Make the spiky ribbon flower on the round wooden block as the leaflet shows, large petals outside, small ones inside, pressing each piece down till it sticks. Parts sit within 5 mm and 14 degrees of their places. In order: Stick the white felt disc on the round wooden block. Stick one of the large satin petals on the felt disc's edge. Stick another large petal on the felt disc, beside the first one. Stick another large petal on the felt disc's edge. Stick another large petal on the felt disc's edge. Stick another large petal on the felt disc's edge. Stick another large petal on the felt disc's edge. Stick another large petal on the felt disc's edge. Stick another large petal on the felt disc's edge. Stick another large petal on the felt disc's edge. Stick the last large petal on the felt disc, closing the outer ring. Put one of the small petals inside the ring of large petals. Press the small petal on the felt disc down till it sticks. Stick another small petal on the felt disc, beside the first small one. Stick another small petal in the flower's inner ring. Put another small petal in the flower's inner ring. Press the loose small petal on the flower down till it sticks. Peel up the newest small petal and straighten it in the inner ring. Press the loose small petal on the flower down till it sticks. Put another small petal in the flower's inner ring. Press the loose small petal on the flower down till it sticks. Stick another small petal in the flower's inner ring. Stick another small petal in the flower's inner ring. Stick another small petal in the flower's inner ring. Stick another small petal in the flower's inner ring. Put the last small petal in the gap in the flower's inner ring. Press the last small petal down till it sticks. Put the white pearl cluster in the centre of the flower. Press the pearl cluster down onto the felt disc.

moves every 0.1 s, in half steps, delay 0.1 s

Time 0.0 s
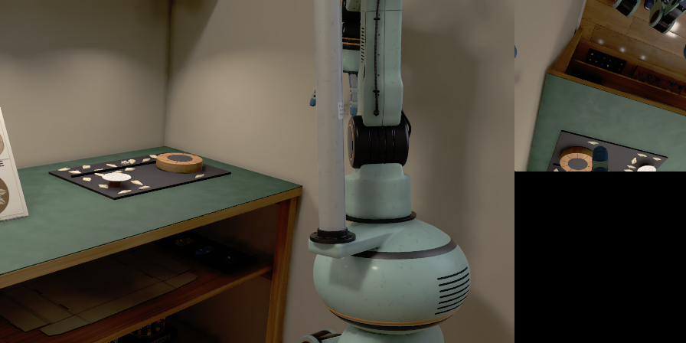C514 R566560667500600499427499432142t500418647i571541647m429541647e565473584

hold
B505500503
B517499511
B533498522
B546498530
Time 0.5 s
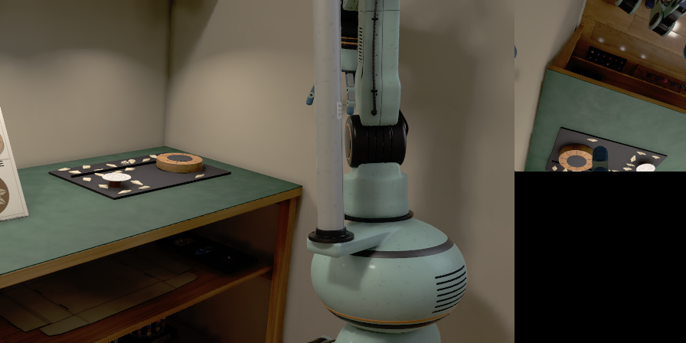C514 R560560672500600500429500430142t500418647i571541647m429541647e561473589

B553498534
B553498534
B547498531
B535498523
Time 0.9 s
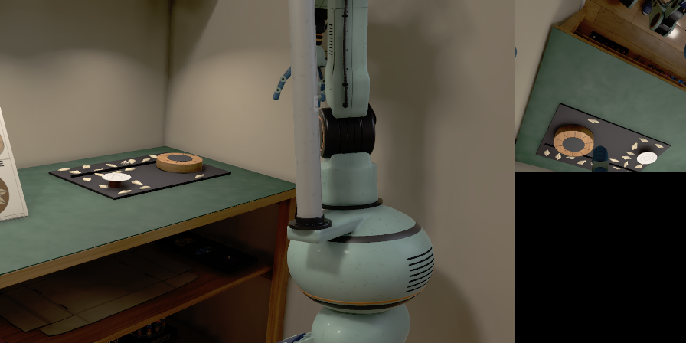C514 R536560688500600499436499423142t500418647i571541647m429541647e547473605

B519499513
hold
hold
hold
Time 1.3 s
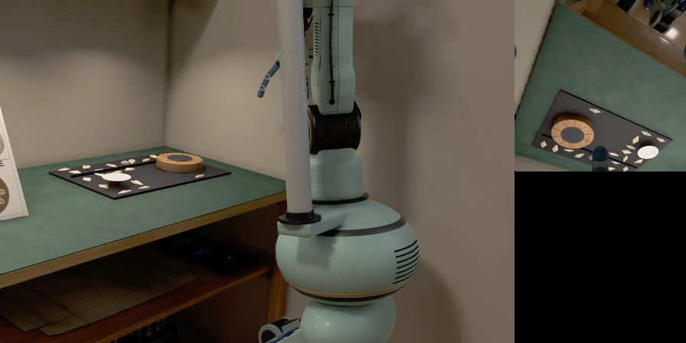C514 R532560690500600499438499422142t500418647i571541647m429541647e543473609

hold
hold
hold
hold
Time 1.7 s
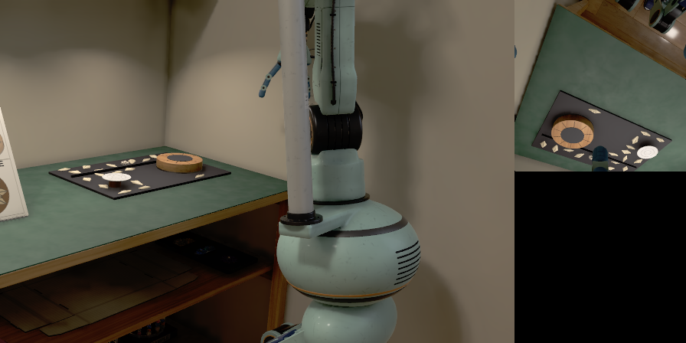C514 R532560691500600499438499422142t500418647i571541647m429541647e544473608

E497502
E489507
E485510
E487508
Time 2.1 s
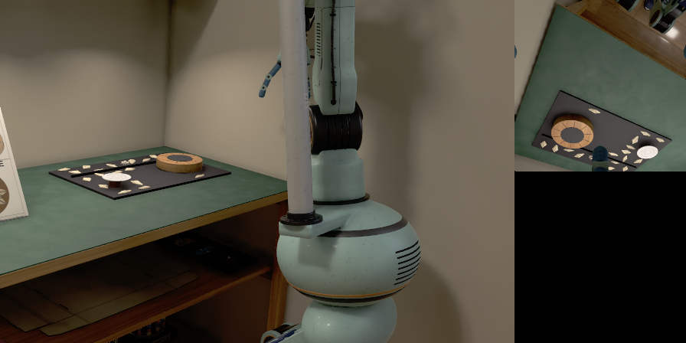C514 R531560691500600499438499422142t500418647i571541647m429541647e543473609

hold
hold
hold
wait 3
R486506497t500507500i494497500m506497500
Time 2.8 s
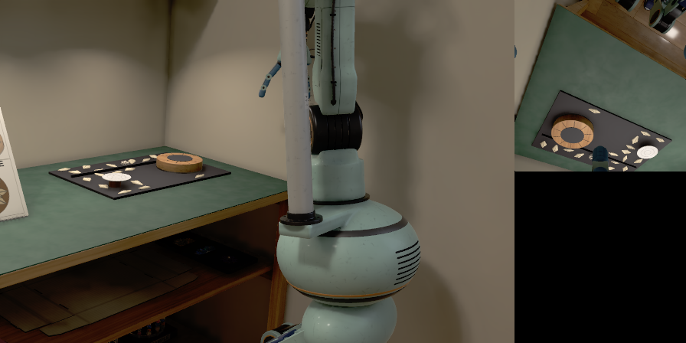C514 R531560691500600499438499422142t500418647i571541647m429541647e543473609

R469514494t500512500i490494500m510494500
R447522487t500511500i490494500m510494500
R423532483501502501500t500509499i491495499m509495499
R402540478500502503500t500506500i491495500m509495500
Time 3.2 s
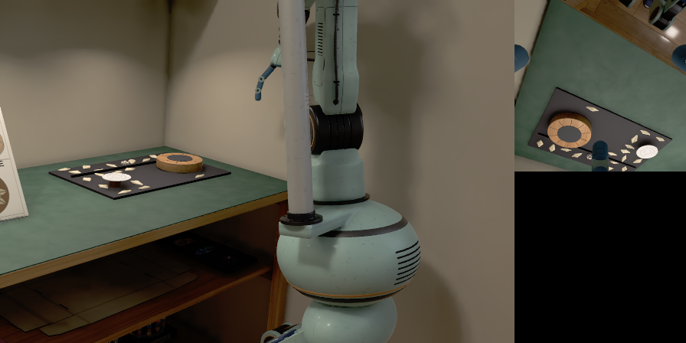C514 R523564689501600499438500422123t500430647i560535647m440535647e546473611

R389546473t500505500i490495500m510495500
R383550473499502501500t500505500i490494500m510494500
R383550473t500507500i490494500m510494500
R383550473t500508500i491495500m509495500
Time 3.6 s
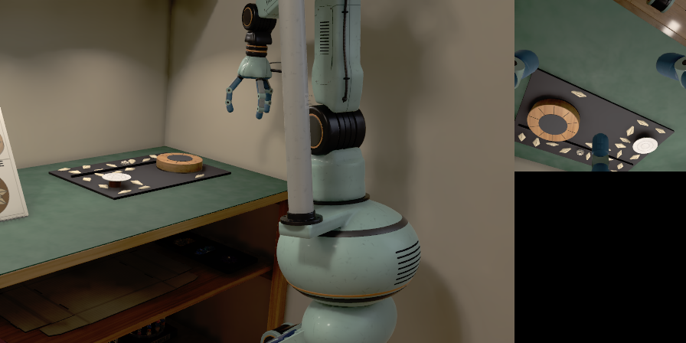C514 R499574683501600499437500423101t500438647i549528647m451528647e544473622

R382550472500502506500t500508500i496498500m504498500
R379550472t500508500i497498500m503498500
R383550473t500508500
R380550473t500505500i488493498m512493498
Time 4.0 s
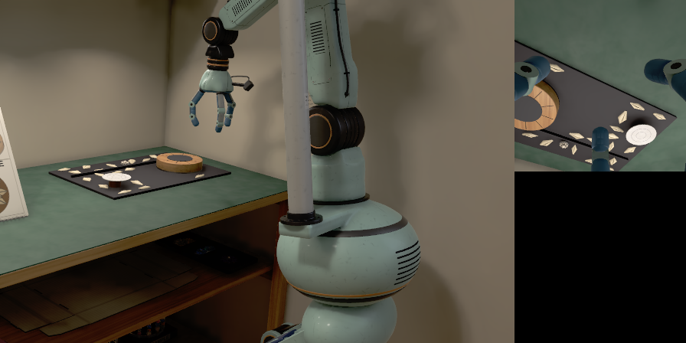C514 R474584677501600499436500423085t500448647i543525647m458525647e530477634

R380550473500502503500t500503500i499499500m501499500
R383550473t500511499i489493498m511493498
R383550473498502504500t500501500i505503501m495503501
R382550474
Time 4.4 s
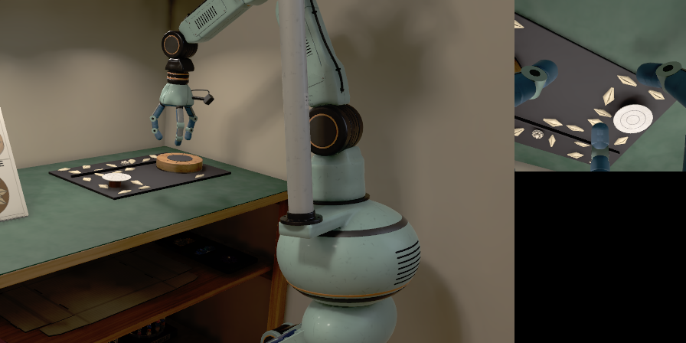C514 R448595671501600500435500424066t500456646i535520646m465520646e511487640

R385550474
R392546476500502503500i503502500m497502500
R406540479
R431530486
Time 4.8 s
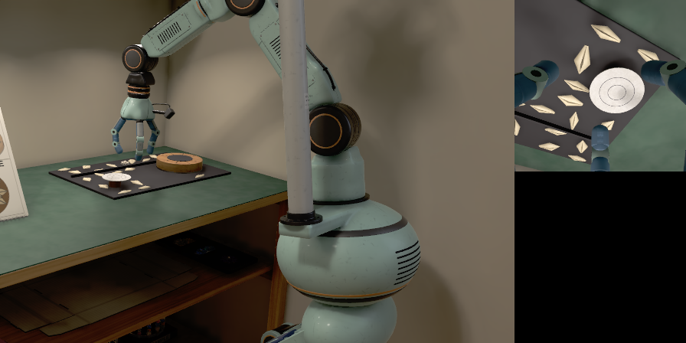C514 R424605665500600499434500424079t500453647i541524647m459524647e493500642

R455520490
R479508495
R493502498
R499500501
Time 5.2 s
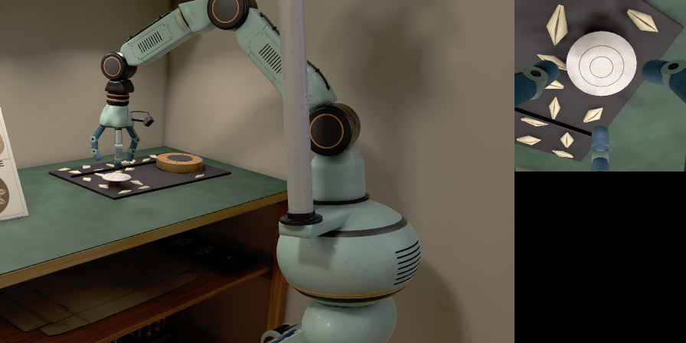C514 R416609663500600499434499425079t500453647i541524647m459524647e489504642

hold
R503504500
R507520496
R512538492500502497500
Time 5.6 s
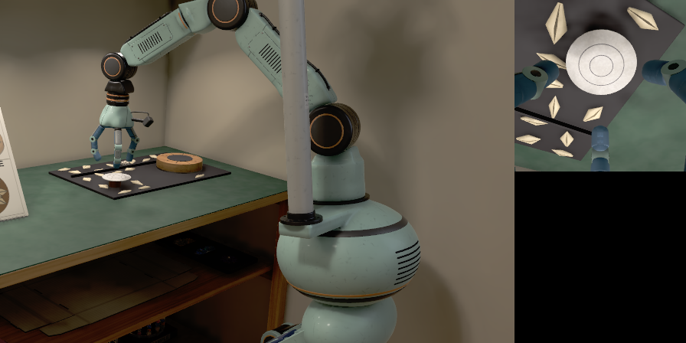C514 R416610663499600499434499425079t500453647i541524647m459524647e489504642

R507538493
R503530497
R501520501
R501510501
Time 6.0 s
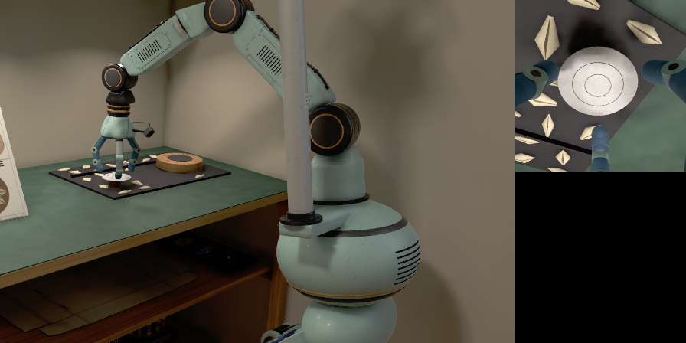C514 R418617662500600499434500425079t500453647i541524647m459524647e487507643

R500506500
hold
hold
Rt500506500i495497500m505497500
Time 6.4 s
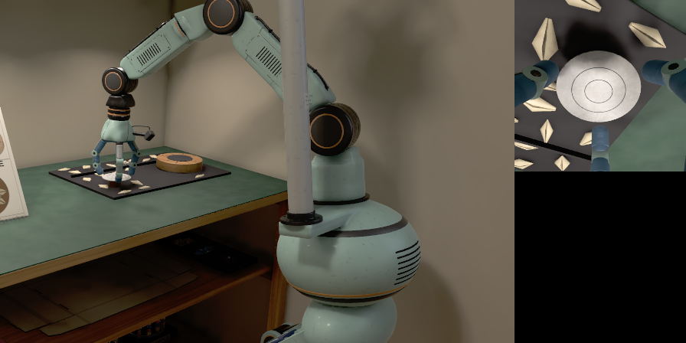C514 R418618662500600499434500425079t500453647i541524647m459524647e486507643

Rt500502500i498499500m502499500
Rt500506499i493496499m507496499
Rt500505500i496497500m504497500
Rt500505500i496497500m504497500
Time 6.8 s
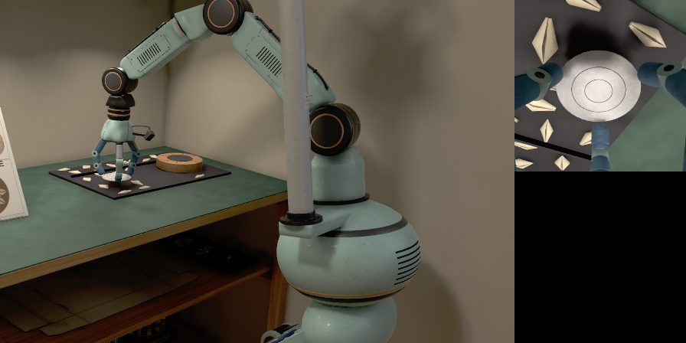C514 R418618662500600499434500425067t500459646i536521646m464521646e486507643

Rt500501500i499500500m501500500
Rt500504499i495497499m505497499
Rt500501500i499500500m501500500
Rt500504499i496498499m504498499
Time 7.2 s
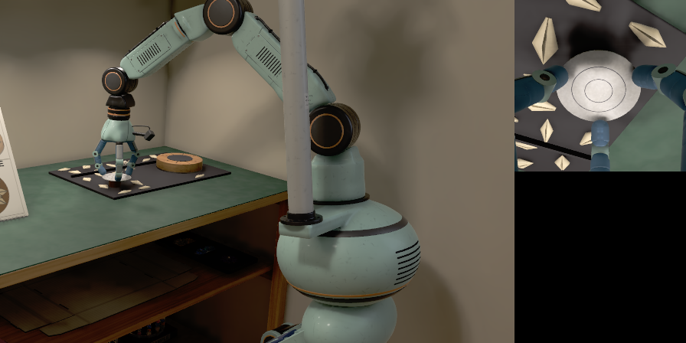C514 R418618662500600499434500425061t500462646i533519646m467519646e486507643

Rt500507499i492495498m508495498
Ri491495498m509495498
Rt500507499
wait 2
R500498500
R500492500
R500488500
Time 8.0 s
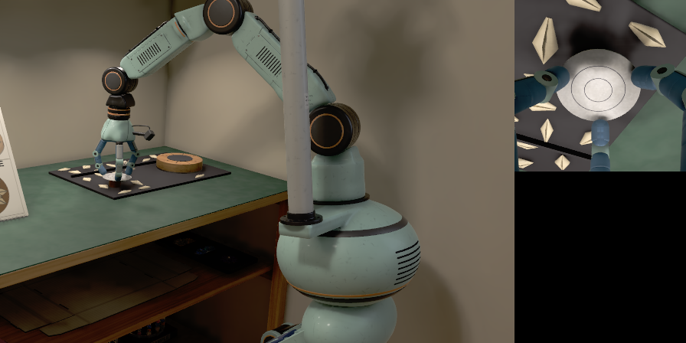C514 R418618662500600499434500425060t500462647i533519646m467519646e487507643

R500486500
R501484501
R504484507
R509484519
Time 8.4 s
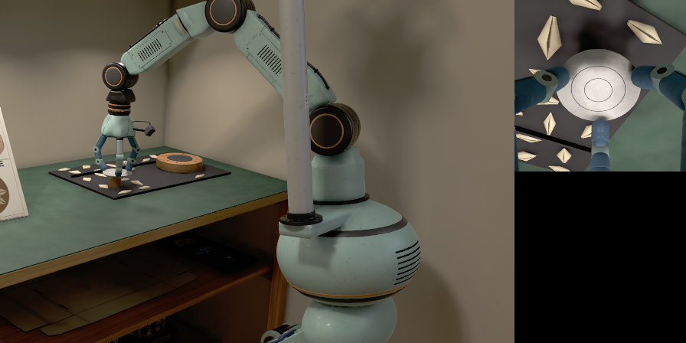C514 R418614663500600499434500425060t500462647i533519646m467519646e488505642

R516484529
R523486542
R527488552
R534488562
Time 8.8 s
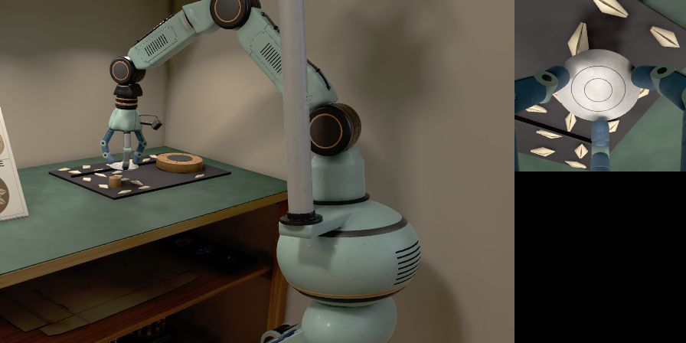C514 R422611672500600499434499425060t500462647i533519646m467519646e491503646

R541490572
R547492585503500500500
R551492592
R556494599
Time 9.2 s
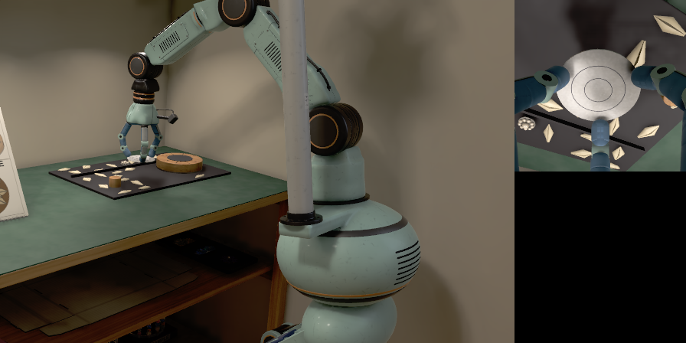C514 R432609689500600500434500425060t500462647i533519646m467519646e497501652

R557496603
R558498608
R557498606
R553500596
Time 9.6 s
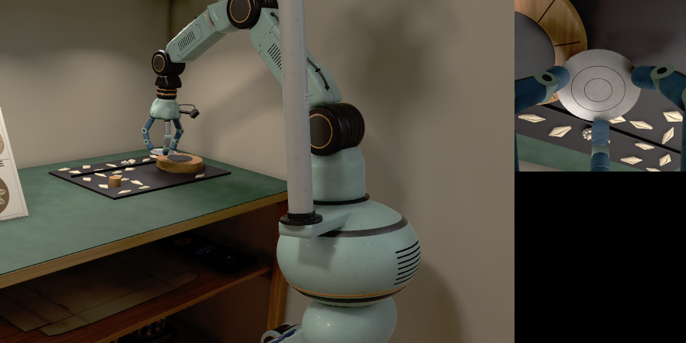C514 R443609709500600499434499425060t500462647i533519646m467519646e500503659

R545500579
R533500557
R520500536
R509500519
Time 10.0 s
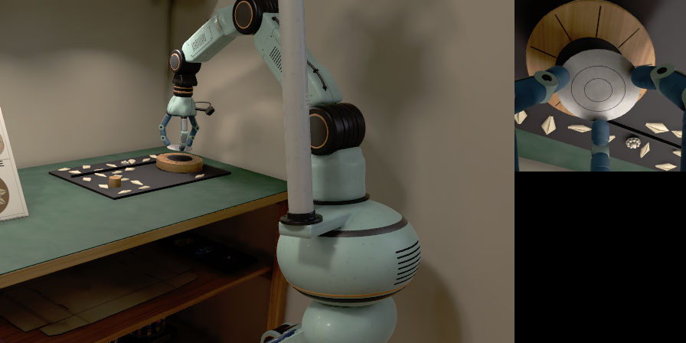C514 R452609726500600499434499425060t500462647i533519646m467519646e504507668

hold
hold
hold
R496522498
R493542496
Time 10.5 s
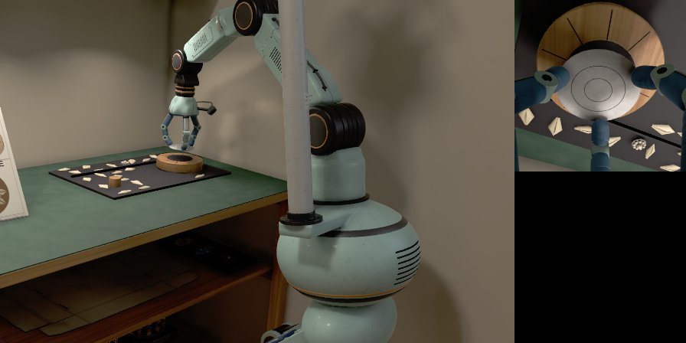C514 R453609726500600500434500425060t500462647i533519646m467519646e503508669

R494540497
R497528500
R500518500
R500512500
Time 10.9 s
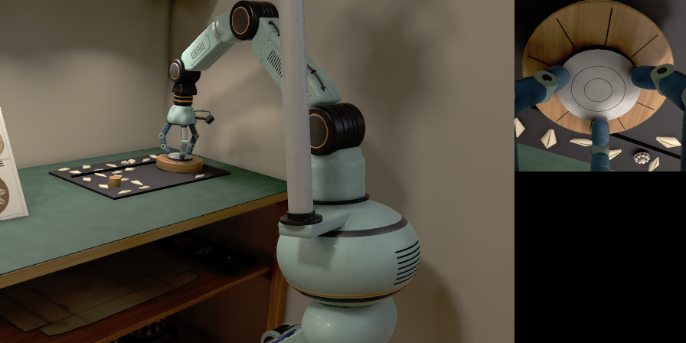C514 R452617726500600500434500425060t500462647i533519646m467519646e502510670

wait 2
R500508500i492495498m508495498
R500510500t500503499i496497499m505497499
Rt500499500i500499500m501500500
Ri501501501m499501500
Rt500499500
Ri501501501
R500510500t500498500i502501501
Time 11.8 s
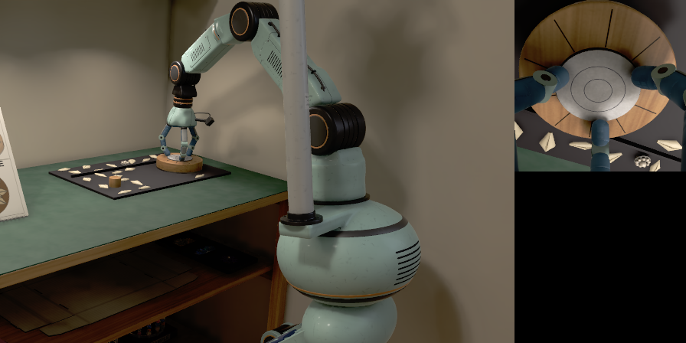C514 R452617726500600500434500425061t500462646i533519646m467519646e502511670

Rt500498501m498501501
Ri502501502
Rt500498501
R499502501
Ri503502502
Rt500498500
Rm501500500
R500500500500500500500t500500499
Rt500501500
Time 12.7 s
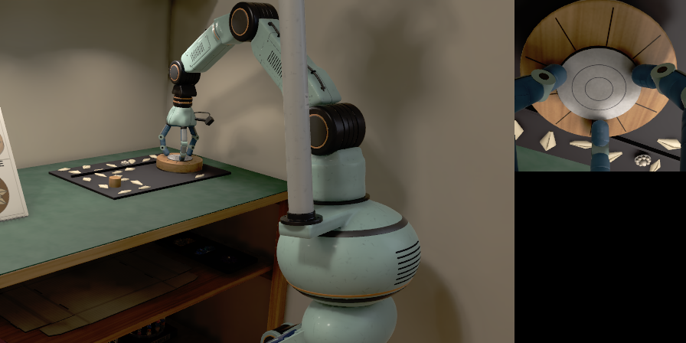C514 R451617726500600499434500425064t500459647i534519647m465520647e502511670

Ri502502500
Rt500501500
Rt500499500i502502499m499500499
Rt500496500i504502499m496502500
Ri502501499m496502500
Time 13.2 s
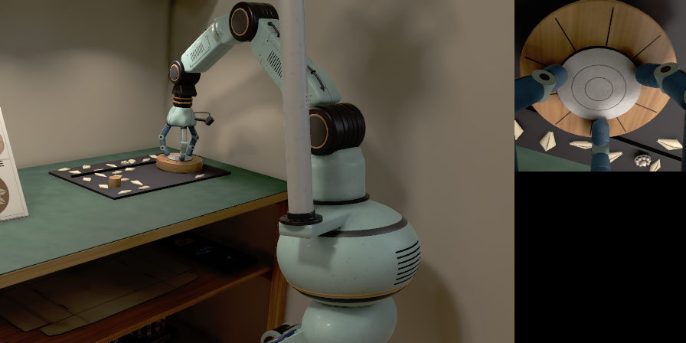C514 R451617726500600499434500425067t500459647i537522647m465520647e502511670

hold
hold
R500498500
R501494499
R503486497
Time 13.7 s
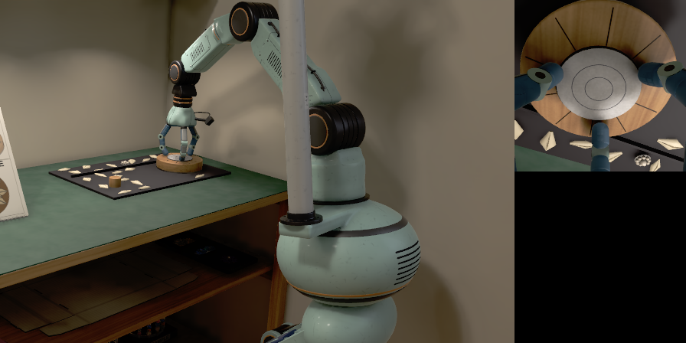C514 R451616726500600500434500425072t500456647i538522646m462522647e502510670

R501478499
R500470500
R500464500
R500470500
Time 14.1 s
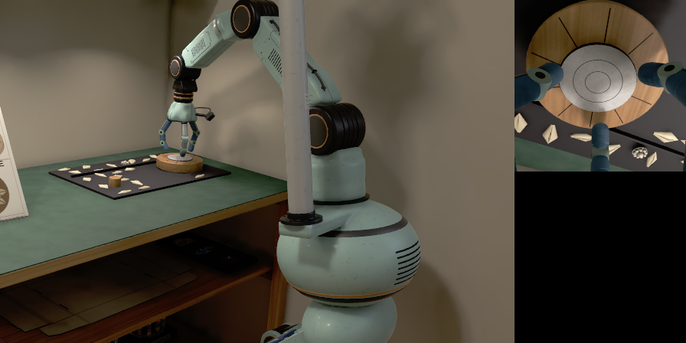C514 R452611726500600500434500425072t500456647i538522646m462522647e503507668

hold
R500498500
hold
Rt500501500i499499500m501499500
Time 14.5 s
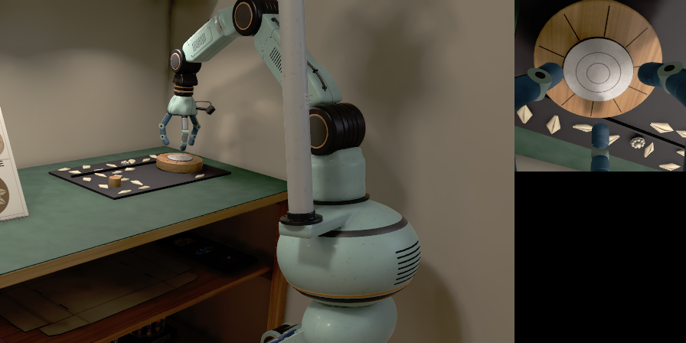C514 R452608726500600500434500425072t500456647i538522646m462522647e504507668

R494500497503494500500t500512500i490494500m511494500
R486500494506488500500
R469502485507482502500t500512500i490494500m511494500
R450504476508476500500t500512500i490494500m511493500
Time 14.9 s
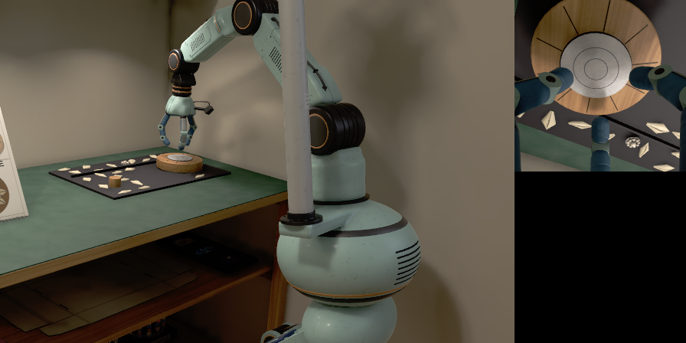C514 R448608724499600503440502420049t500468647i529517647m472516647e502507667

R429504466510470499500t500505500i491494500m505497500
R409504457511466500500t500506500i496497500m505497500
R401506454514466500500t500501499m502499499
R397506452513466499500t500508497i492496496m510494495
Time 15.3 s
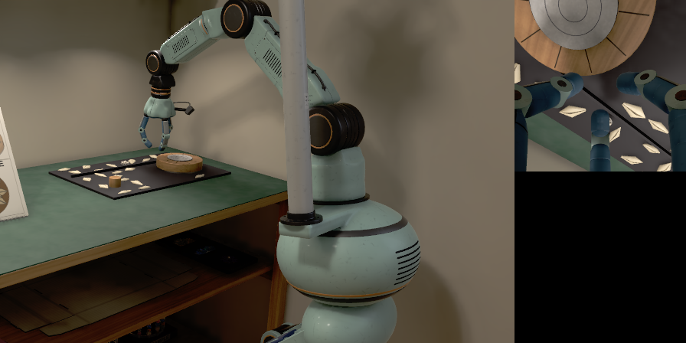C514 R433609717499600510458508409034t500476647i522512647m478512647e497509663

R398506451513466499500t500502499i498499499m503499499
R397506452513466499500t500507498i490495496m509495496
R395506451513466496500t500512495i485491493m514492493
R398506451514466495500t500515493i482490490m518489490
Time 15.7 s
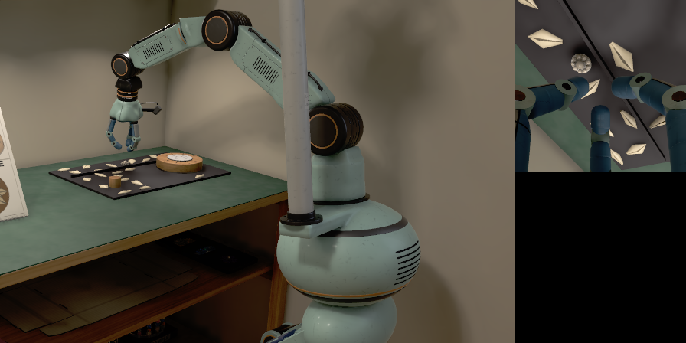C514 R407610706497598520487519403012t500485643i512507642m489507642e482521656

R406506457514466495500t500493503i507504504m492505504
R419506461513468496500i513508507
R439506470511472497500
R461502482509478497500
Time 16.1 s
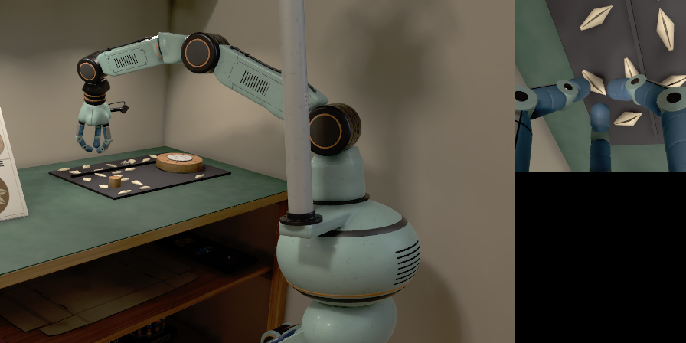C514 R390612697495596528511528405025t500479646i518510646m483510646e472534650

R480500491506486497500
hold
hold
R500502503
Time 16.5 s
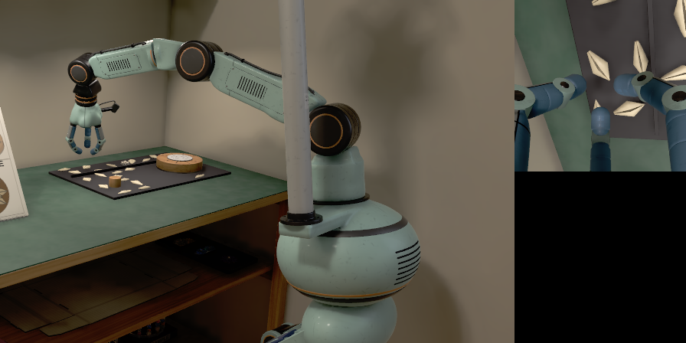C514 R387612696495595530517530406029t500478646i519511646m481511646e471537648

R497512514
R495524524501498501500
R494532528
R494530525500498500500
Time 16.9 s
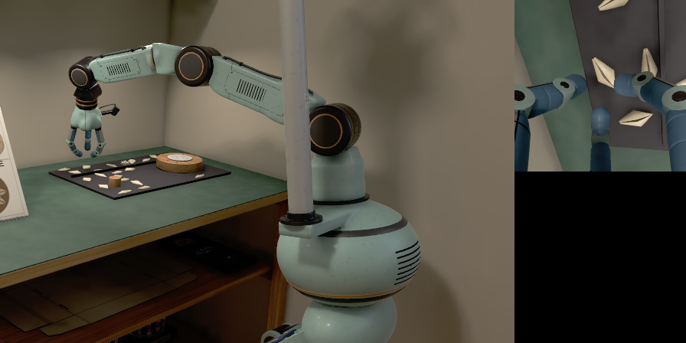C514 R386615700494595530518531407029t500478646i519511646m481511646e470540650

R497528517
R498524507
R500522500
R500522500
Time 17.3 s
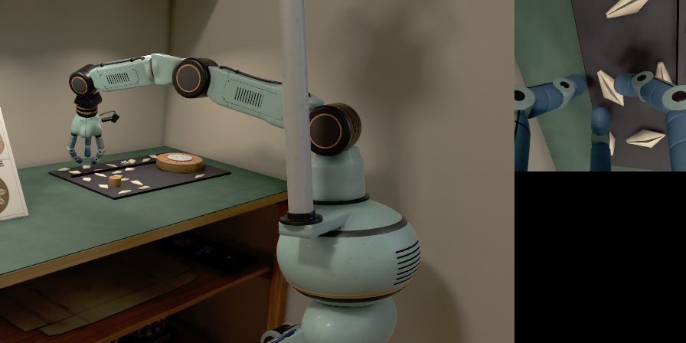C514 R386622703494595530518531407029t500478646i519511646m481511646e469548652

R499518499
R500512500
R500506500
hold
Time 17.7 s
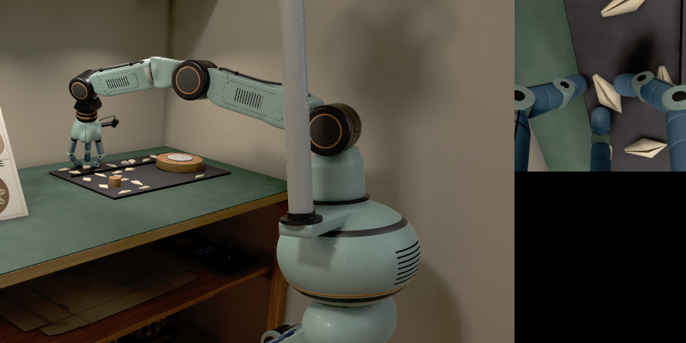C514 R386624703494595530518531407028t500478646i519511646m481511646e469549652

hold
R500504500
Rm499500501
Ri501501501
hold
R500506500
Rm498500501
Rt500505500i497499501m503498501
Ri496499500m504498500
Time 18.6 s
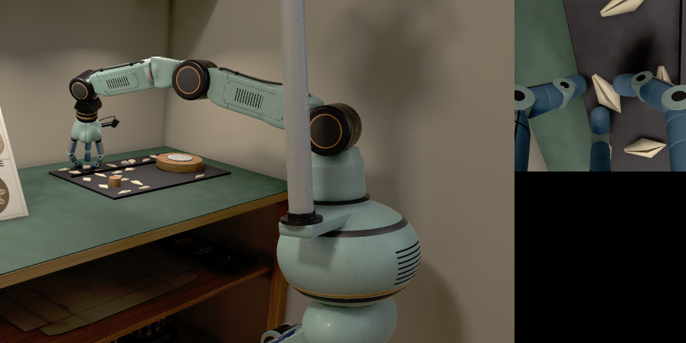C514 R386624702494595530518531407027t500479646i519510646m482511647e469549652

Rt500505500i496498500m504498500
Rt500505500i494498500m506497500
Rm504498500
Rt500501500i499500500m501499500
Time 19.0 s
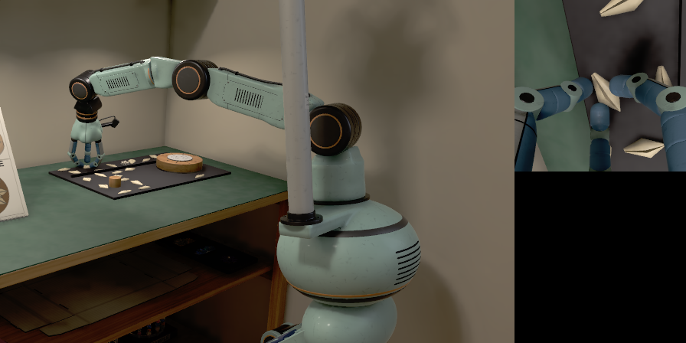C514 R386624702494595530518531407017t500485647i516508647m486508647e469549652

Rt500502498i495499497m505498497
hold
R499504501t500503499i494498498m506497498
Rt500502500m506498498
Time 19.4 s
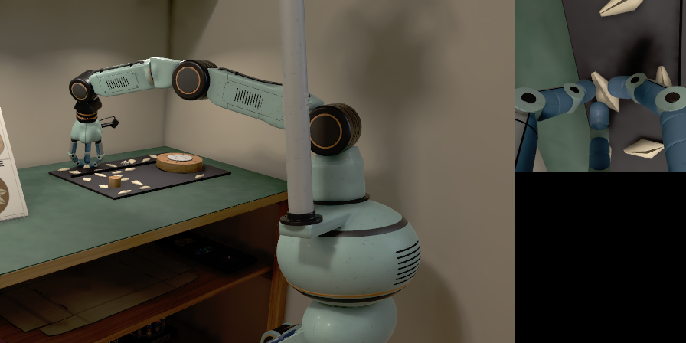C514 R386624702494595530518531407013t500487645i515507646m487506646e469550652

hold
Ri494498498
hold
R500502500
R500492500
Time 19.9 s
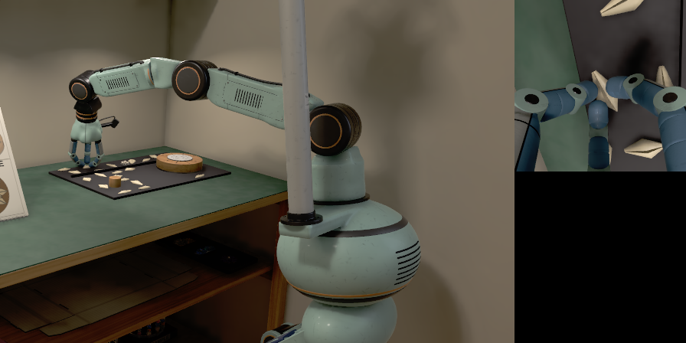C514 R386624702494595530518531407011t500489645i514506646m487505646e469549652

R500482500
R503478500
R507480499
R517484498500498500500
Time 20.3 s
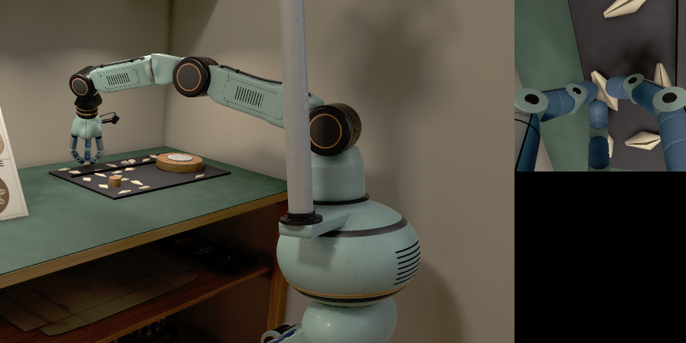C514 R386620702494595530518531407011t500489645i514506646m487505646e470546652

R528484495500496500500
R544486491500492500500
R555490489500490500500
R568494488499490499500
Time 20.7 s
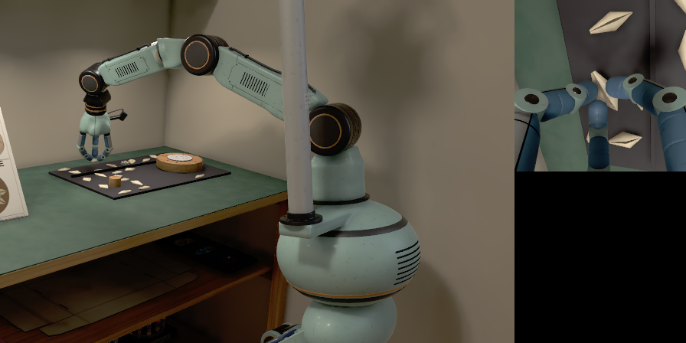C514 R395618701492595530523531408011t500489645i514506646m487505646e476528651

R580498485499488499500
R592502481500486500500
R600506480499484499500
R598508481499484499500
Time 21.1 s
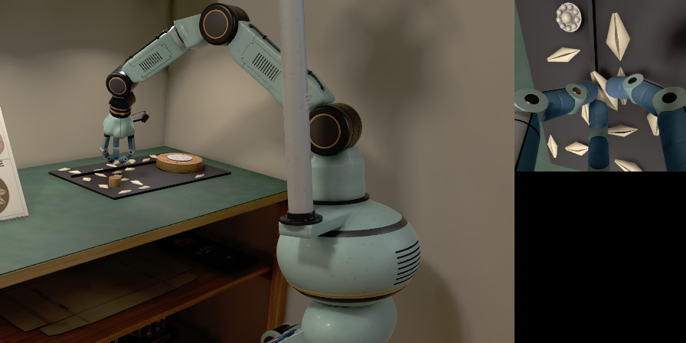C514 R414618697489595529533531411011t500489645i514506646m487505646e487510650

R587510484499484499500
R564510486500486497500
R538508494500490497500
R517512498
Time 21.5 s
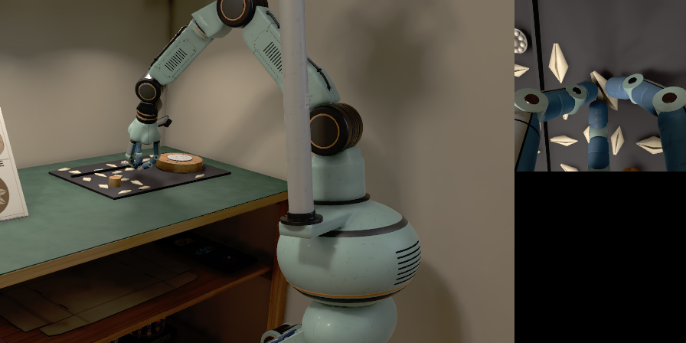C514 R429620694486595528542531415011t500489645i514506646m487505646e495501649

R506518497500498500500
R501520499
R500516500
hold
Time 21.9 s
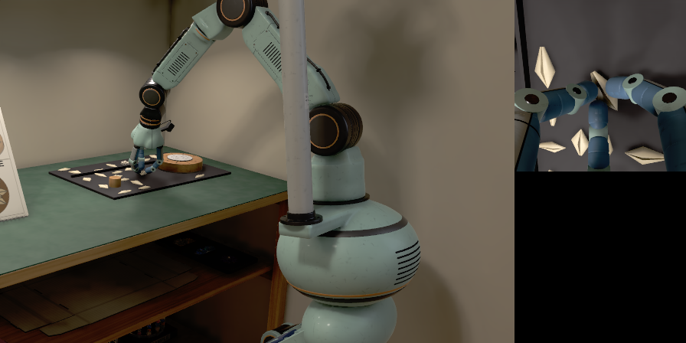C514 R429623694486595528543531415011t500489645i514506646m487505646e494503650

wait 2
Rm504500498
Rt500497500i498501499m502501499
Rt500492501i503504500m496504500
Rt500489502i506505501m493506501
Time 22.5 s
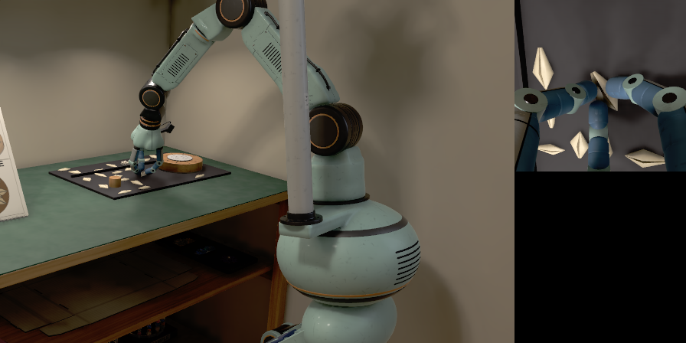C514 R429624694486595528543531415012t500487645i514507646m487506646e494503650

Rt500491501i507505501m492506501
Rm495504501
Rt500498500i502501500
hold
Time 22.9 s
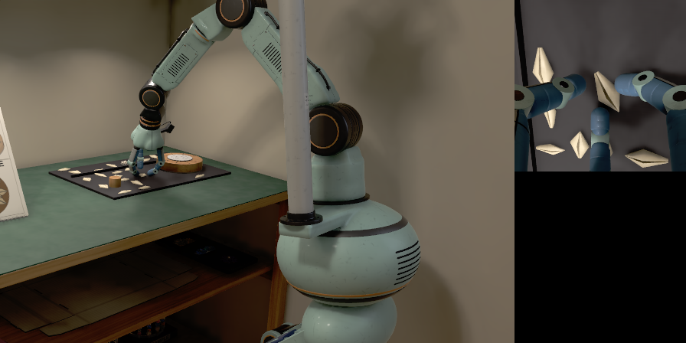C514 R429624694486595528543531415031t500477646i521512647m480512647e494503650

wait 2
R500492500
R499484499t500501500i499499500m502499500
R493478498i499500500m501499500
R486476497500498500500
